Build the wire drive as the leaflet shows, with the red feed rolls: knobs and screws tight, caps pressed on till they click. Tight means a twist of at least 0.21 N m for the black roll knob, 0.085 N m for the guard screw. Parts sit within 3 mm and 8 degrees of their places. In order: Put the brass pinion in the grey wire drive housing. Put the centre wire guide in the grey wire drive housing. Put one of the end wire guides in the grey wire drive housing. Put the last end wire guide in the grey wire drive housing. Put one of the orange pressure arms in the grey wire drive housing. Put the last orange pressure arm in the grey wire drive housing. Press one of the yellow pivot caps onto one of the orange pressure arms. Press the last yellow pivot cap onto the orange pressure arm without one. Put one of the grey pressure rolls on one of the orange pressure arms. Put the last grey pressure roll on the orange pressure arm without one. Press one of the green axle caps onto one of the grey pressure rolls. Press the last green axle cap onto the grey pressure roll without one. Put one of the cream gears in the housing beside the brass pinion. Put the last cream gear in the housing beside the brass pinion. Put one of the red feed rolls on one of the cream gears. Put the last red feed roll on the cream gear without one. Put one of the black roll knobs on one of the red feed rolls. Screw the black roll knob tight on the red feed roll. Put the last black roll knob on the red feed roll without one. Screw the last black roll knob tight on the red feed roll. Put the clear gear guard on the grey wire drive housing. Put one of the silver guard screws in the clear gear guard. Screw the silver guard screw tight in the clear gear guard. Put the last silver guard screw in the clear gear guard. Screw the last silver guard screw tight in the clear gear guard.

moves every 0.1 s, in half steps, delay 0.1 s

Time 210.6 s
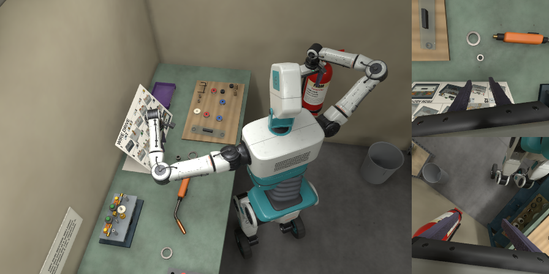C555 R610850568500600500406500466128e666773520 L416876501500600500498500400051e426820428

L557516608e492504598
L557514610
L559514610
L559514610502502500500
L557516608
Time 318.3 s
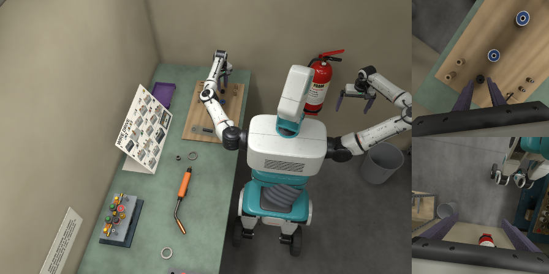C555 R661850527500600500401500516128e687774456 L494890612500600500419500441040e477829539

L500500500
hold
L501508502
L501522502
L502530499
L502528499
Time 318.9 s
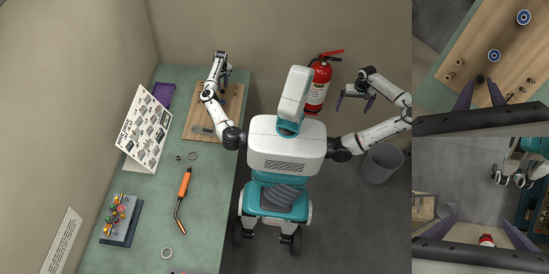C555 R661850527500600500401500516128e687774456 L494893613500600500419500441040e478831539

L500518500
hold
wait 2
L500500500500500500461
hold
hold
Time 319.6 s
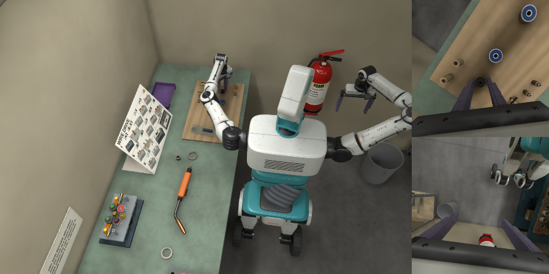C555 R661850527500600500401500516128e687774456 L494896612500600500419500441040e478832539

hold
hold
hold
L500484500
L500458500
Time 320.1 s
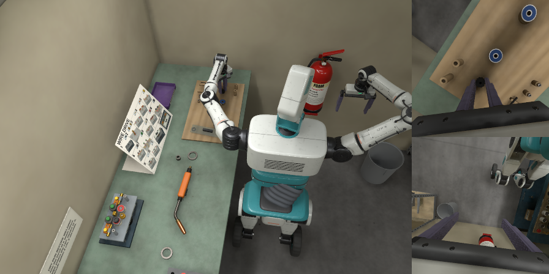C555 R661850527500600500401500516128e687774456 L494895612500600500419500441027e478832539

L500442500e497468504
L500440500
L500454500
L500480500
hold
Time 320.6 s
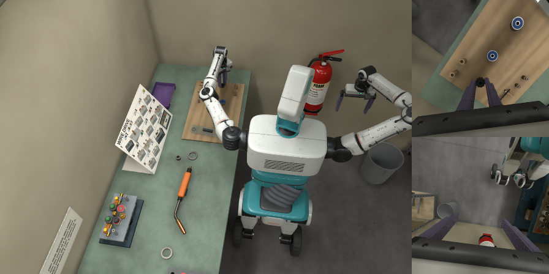C555 R661850527500600500401500516128e687774456 L494882612500600500419500441027e478825540

hold
L500500500
B499500501
B499500509
B500500524
R498500501 L496500500 B500500541
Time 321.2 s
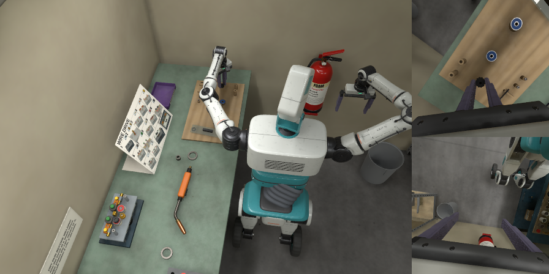C555 R660850528500600500401500514128e686774460 L491882611500600500420500440027e475825537

R497500503 L496502500 B500500554
B500500561
L499500498 B500500564
B500500562
L500500500 B500500555
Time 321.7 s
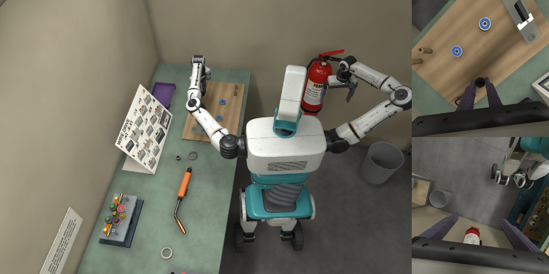C555 R636850550500600500401500489128e679774489 L452882588500600500437500422027e455826513

B500500543
B500500527
R502500500 L504498502 B500500511
R504500498 L504500504
L502500502
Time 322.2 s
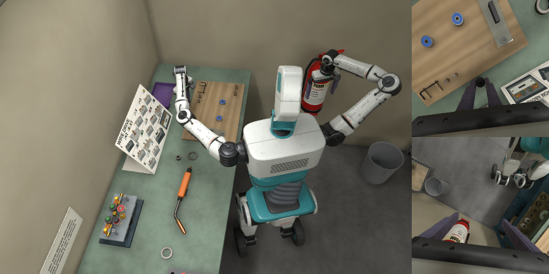C555 R626850556500600500402500480128e675774499 L440882577500600500445500417027e450825504

hold
hold
L490498475500488500500
L479494448500472500500
L465490419500458498500
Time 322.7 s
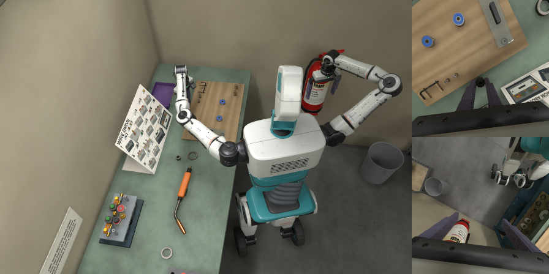C555 R627850556500600500402500481128e675774499 L439882574499600500451500413027e444827498

L454488396500446498500
L449488384500440498500
L449488382498440498500
L449488382498440498500e456488390
L451486384498438498500e466480387
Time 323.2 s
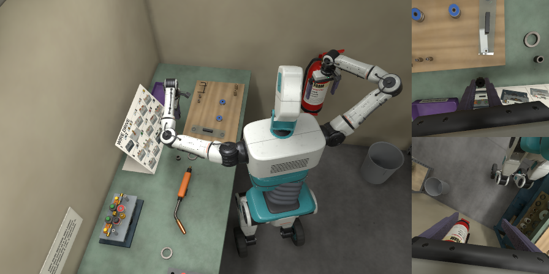C555 R627850556500600500402500481128e675774499 L426879545499600501501501400027e427829468

L451486382498438498500e476476386
L449488382498440498500
L449488384500440498500
L449486384500438498500
L449486384500438498500e513458394
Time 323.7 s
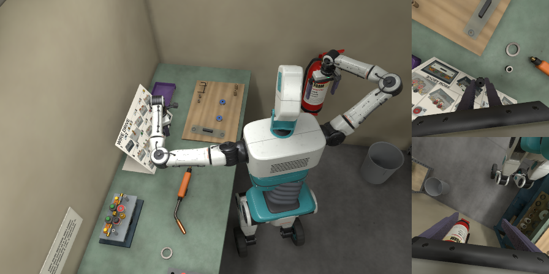C555 R627850556500600500402500481128e675774499 L412875512499600501557501418027e425818435

L449486384498440498500
L449486384498440498500
L449488384498440500500
L449488384500440500500
L450488386500440500500
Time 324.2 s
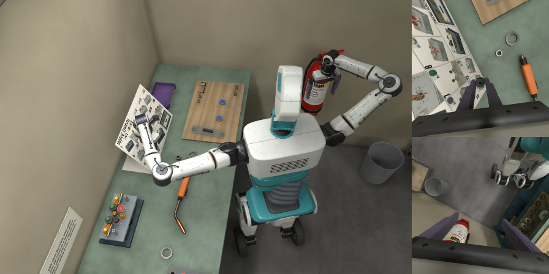C555 R627850556500600500402500481128e675774499 L398872479500600500593500464027e433808411

L450488386498440500500
L449486384498442500500
L449486384498442500500e531490461
L447488384498440502500
L450488386498440502500
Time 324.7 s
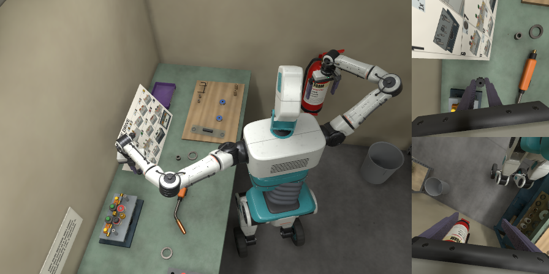C555 R627850555500600500402500481128e675774499 L384868447501600500598499521027e442803399

L450488386498440500500
L450488386498440500500
L450490388498442502500
L457502405498450502500
L469518428498462500500
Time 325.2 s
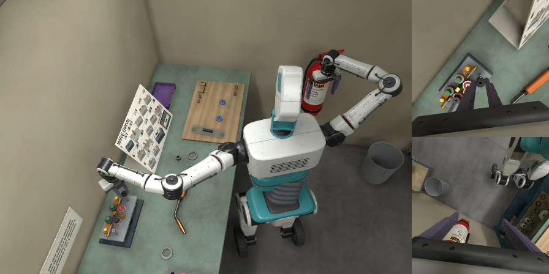C555 R627850556500600500402500481128e675774499 L370865415500600501570499571027e442803399

L480528460498480500500
L491532487498494502500
L498522500
hold
hold
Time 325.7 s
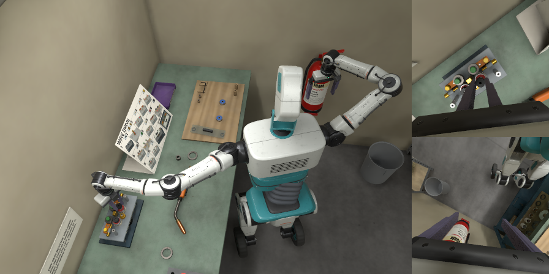C555 R627850556500600500402500481128e675774499 L367871408500600500560500580027e441805399

hold
hold
hold
L500500502
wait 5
L500504502
L500508502
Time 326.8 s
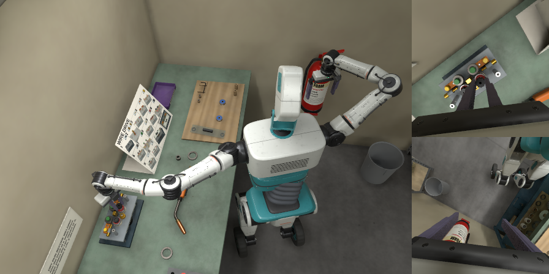C555 R627850556500600500402500481128e675774499 L367871408500600500560500580027e441806399

L500514500
L500516500
L498514500
hold
hold
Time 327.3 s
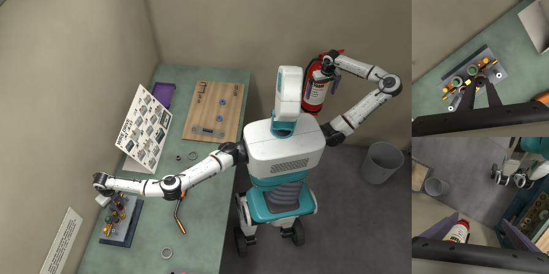C555 R627850556500600500402500481128e675774499 L367874408500600500560500580027e441806399

L498502502500546500500
L500502502500594500500
L500502502502608500500
L500502502502608500500
L500502502500610500500
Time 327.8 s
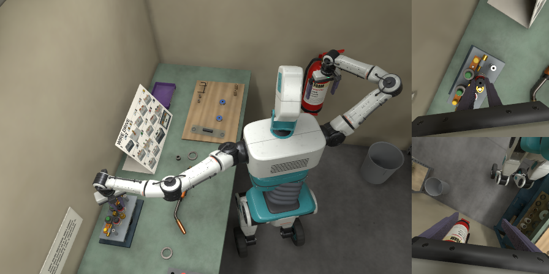C555 R627850556500600500402500481128e675774499 L367874408500600500596500526027e441808398

L498502502500610500500
L498502502500608498500
L500502502500608500500
L500502502500608500500
L500502502500608498500
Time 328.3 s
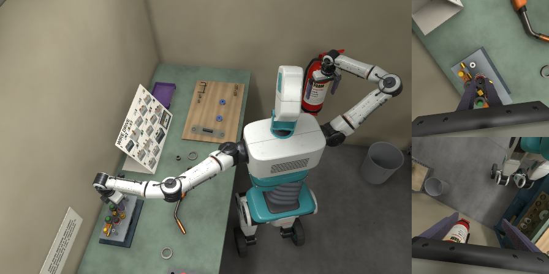C555 R627850555500600500402500481128e675774499 L367874408500600500571500429027e441810398

L498502502500608500500
L498502502500610500500
L498502502500610500500
L498502502500608500500
L498502502500608500500
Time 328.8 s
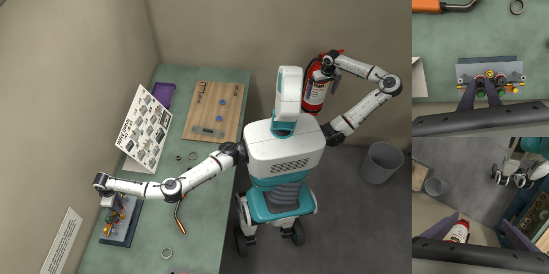C555 R627850555500600500402500481128e675774499 L367874408500600500474500403027e441811398

L498502502500608500500
L498502502500608500500
L498502502500608500500
L498502502500608500500
L498502502500608500500
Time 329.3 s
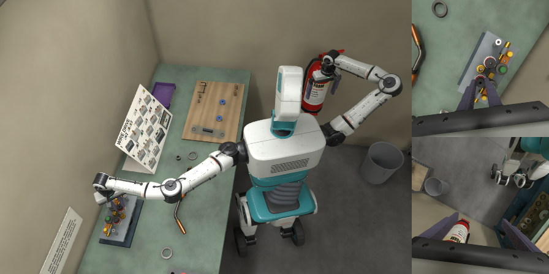C555 R627850555500600500402500481128e675774499 L367874408500600500401500484027e441812398

L498502502500610500500
L498502502500610500500
L498502502500608500500
L498502502500608500500
L498502502500608500500
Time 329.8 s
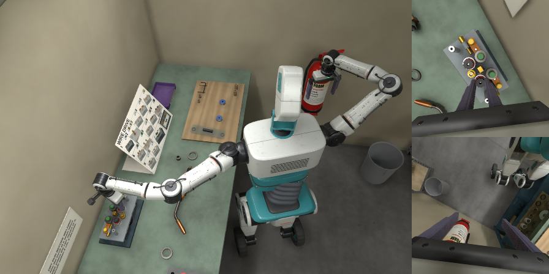C555 R627850555500600500402500481128e675774499 L367874408500600500429500571027e441813398

L498502502500600500500
L500502502500562500500
L500502502500522500500
hold
hold
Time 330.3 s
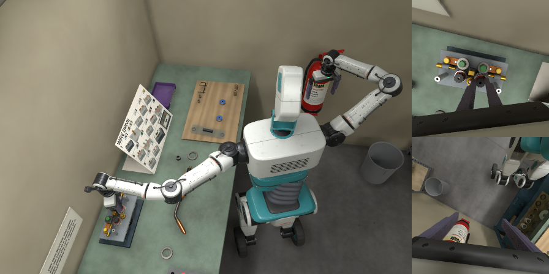C555 R627850555500600500402500481128e675774499 L367874408500600500481500598027e441813398

L498502502500498500515
L498502502500498500506
hold
hold
L500502500500492500500
L502500498500454500500
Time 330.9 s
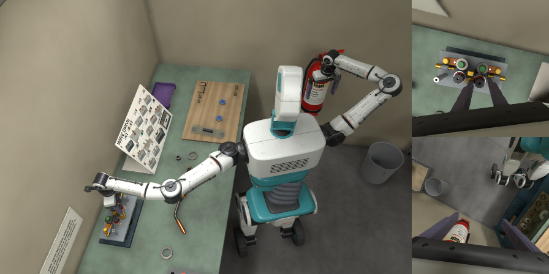C555 R627850556500600500402500481128e675774499 L366875408500600500479500598033e441813398

L502500498500412500500
L500500500500394500500
L500500500500392500500e498488502
L500500500500392500500
L500500498500392500500
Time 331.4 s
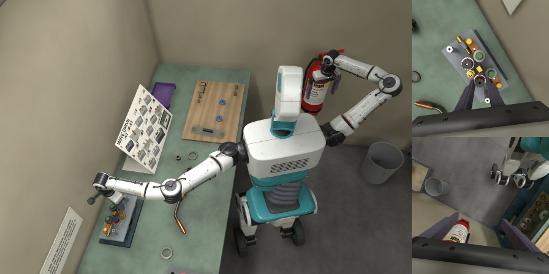C555 R627850556500600500402500481128e675774499 L367875408500600500408500539033e441812398

L500500500500392500500
L500500500500392500500
L500500500500392500500
L500500500500392500500
L500500500502392500500
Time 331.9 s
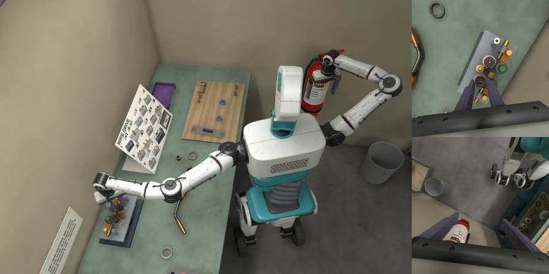C555 R627850556500600500402500481128e675774499 L366875408500600500420500440033e441811398

L500500500502392500500
L502500500500392500500
L500500500500392500500
L500500500500392500500
L500500500500392498500
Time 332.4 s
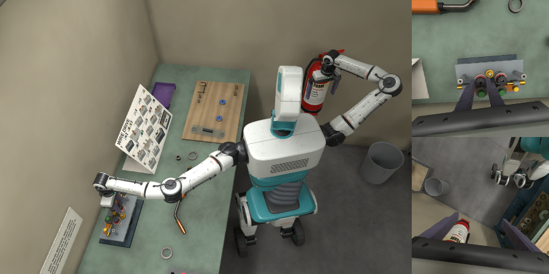C555 R627850556500600500402500481128e675774499 L367875408500600500512500401033e441811398

L500500500500392500500
L500500500500392500500
L500500500500392500500
L500500500500392500500
L500500500500392500500
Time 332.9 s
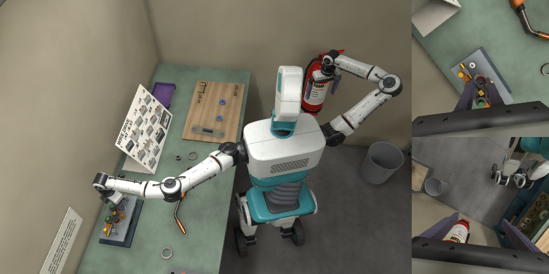C555 R627850556500600500402500481128e675774499 L367875408500600500596500471033e441810399

L500500500500392500500
L500500500500392500500
L500500500500392500500e502486502
L500500500500392502500
L500500500500400502500
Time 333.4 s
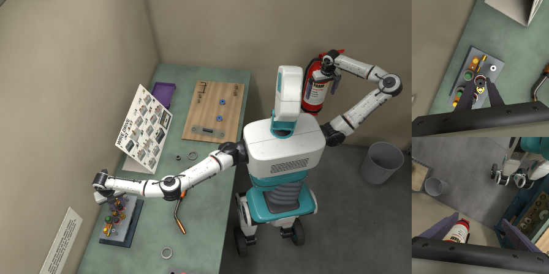C555 R627850556500600500402500481128e675774499 L367875408500600500580500560033e441807399

L500500500500438500500
L500500500500478500500
hold
hold
hold
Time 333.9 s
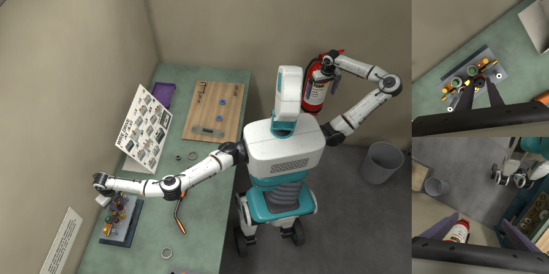C555 R627850556500600500402500481128e675774499 L367875408500600500560500580033e441807399

hold
L500500500500500500467
hold
hold
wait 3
L500500500500526500500
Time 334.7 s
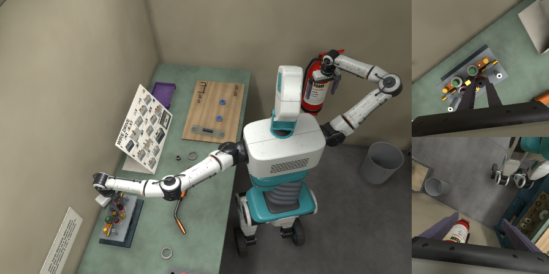C555 R627850556500600500402500481128e675774499 L366875408500600500560500580026e441807399

L500500500500570500500
L500500500500598500500
L500500500500608500500
L500500500500608500500
L500500500500608500500
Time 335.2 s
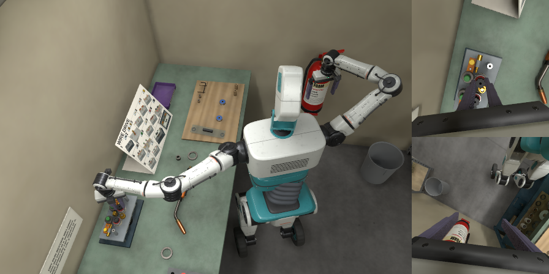C555 R627850556500600500402500481128e675774499 L367875408500600500600500505026e441809398

L500500500500608500500
L498500500500608500500
L498500500500608500500
L498500500500608500500
L498500500500608500500
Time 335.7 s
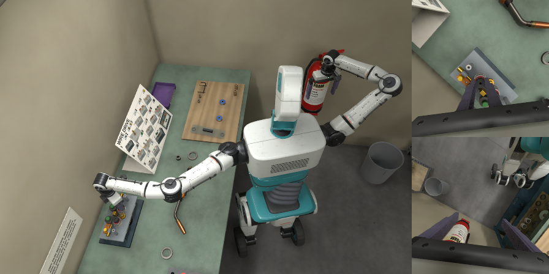C555 R627850556500600500402500481128e675774499 L367875408500600500555500416026e441810398

L498500500500608500500
L496500500500608500500
L496500502500610500500
L496500502500610502500
L496500502500608502500
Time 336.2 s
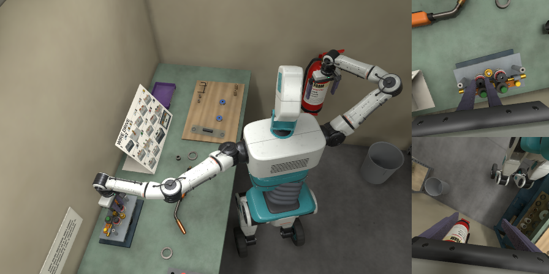C555 R627850555500600500402500480128e675774499 L367875408501600500454500411026e441811398

L496500502502608500500
L496500504502608500500
L498500504502608502500
L498500504502608502500
L498500504502610500500
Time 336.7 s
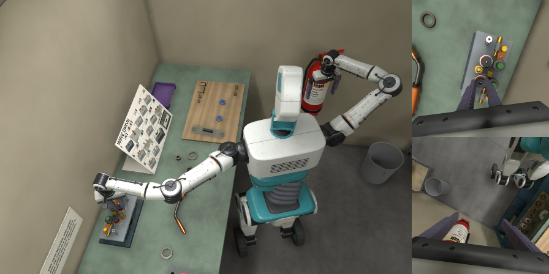C555 R627850555500600500402500481128e675774499 L367875408500600500400500494026e441812398

L498500504502610500500
L498500504502608500500
L500500504502608500500
L500500504502608500500
L500500504502608500500
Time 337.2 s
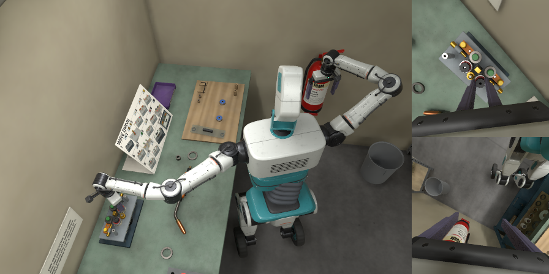C555 R627850555500600500402500481128e675774499 L366875408500600500445501584026e441813398

L500500504502584500500
L500500504502540500500
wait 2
L500500502502500500515
L500500502502500500507
hold
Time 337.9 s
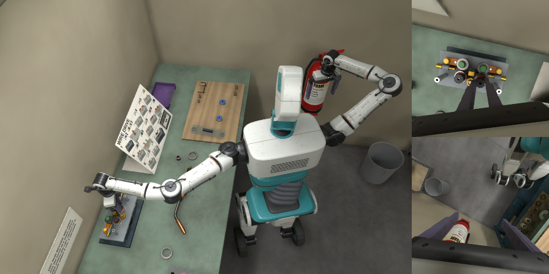C555 R627850555500600500402500481128e675774499 L366875408500600499481501598026e441813398

hold
hold
hold
L502500498500492500500
L502498500500452500500
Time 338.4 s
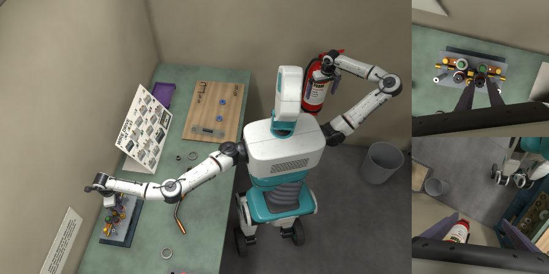C555 R627850556500600500402500481128e675774499 L367875408500600500479500598033e441813398

L500496500500412500500
L500498498500396500500
L500500500500392500500e502488500
L500500500500392500500
L500500500500392500500
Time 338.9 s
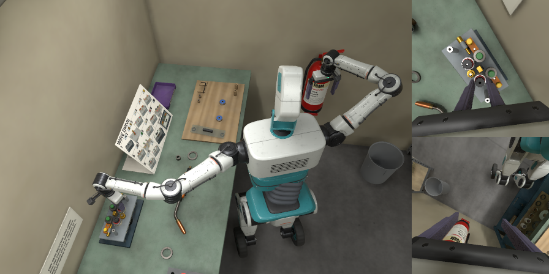C555 R627850556500600500402500481128e675774499 L367874408500600500408500539033e441812398

L500500500500392500500
L500500500500392500500
L500500500500392500500
L500500500500392498500
L500500500500392498500
